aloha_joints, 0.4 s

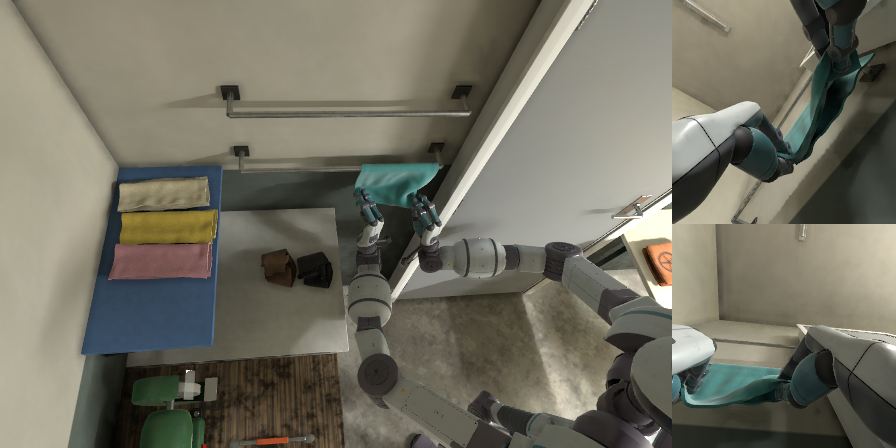R joints 52 37 -62 91 -110 -84 125, 751 -189 1138, 87 -15 46, -46 7 89, 0, tips 20 44 154, 27 62 154, 6 59 154. L joints 73 12 -82 57 -104 -85 148, 880 -64 1138, 87 -21 45, 44 -10 -89, 0, tips 22 -45 154, 33 -63 155, 6 -59 154. Torso joints 525. Base. Camera 474 547 2227, 31 -38 -87, -68 -73 8
[1.269, 0.210, -1.426, 1.003, -1.822, -1.477, 2.575, 0.00, 0.022, -0.045, 0.154, 0.033, -0.063, 0.155, 0.006, -0.059, 0.154, 0.906, 0.651, -1.074, 1.585, -1.920, -1.467, 2.188, 0.00, 0.020, 0.044, 0.154, 0.027, 0.062, 0.154, 0.006, 0.059, 0.154, 0.525, 0.000, 0.000, 0.000]

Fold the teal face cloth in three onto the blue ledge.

[1.268, 0.208, -1.426, 0.999, -1.823, -1.479, 2.576, 0.00, 0.024, -0.077, 0.141, 0.028, -0.043, 0.146, 0.007, -0.052, 0.150, 0.906, 0.651, -1.074, 1.585, -1.920, -1.467, 2.188, 0.00, 0.024, 0.074, 0.143, 0.029, 0.042, 0.147, 0.007, 0.051, 0.150, 0.525, 0.000, 0.000, 0.000]
